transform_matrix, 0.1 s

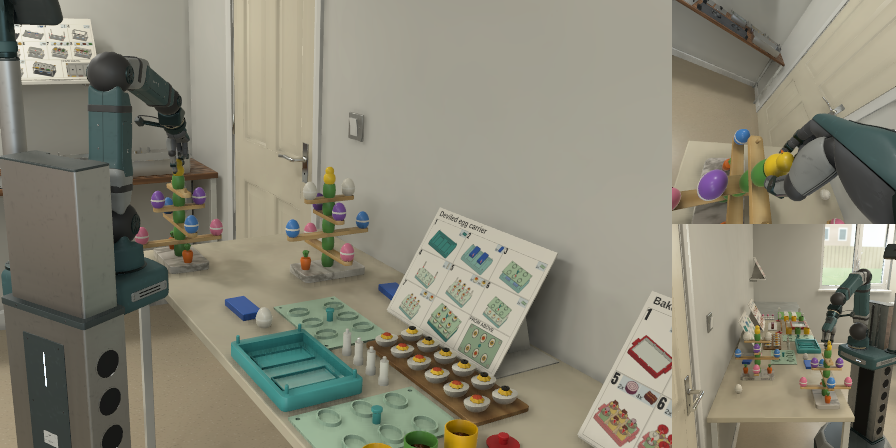R 497 201 295, -1 2 -100, 93 36 0, 19, tips 15 23 124, 15 71 126, 6 44 74. Base. Camera -1128 -1308 745, 83 49 -27, 52 -86 3
matrix: -0.365 0.931 -0.007 0.497 0.931 0.365 0.017 0.201 0.018 0.000 -1.000 0.295; gripper: 0.019; thumb: 0.015 0.023 0.124; index: 0.015 0.071 0.126; middle: 0.006 0.044 0.074
base: 0.000 0.000 0.000

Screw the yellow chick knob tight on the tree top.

matrix: -0.365 0.931 -0.007 0.497 0.931 0.365 0.016 0.201 0.018 -0.001 -1.000 0.294; gripper: 0.003; thumb: 0.016 0.032 0.122; index: 0.016 0.058 0.123; middle: 0.006 0.044 0.072
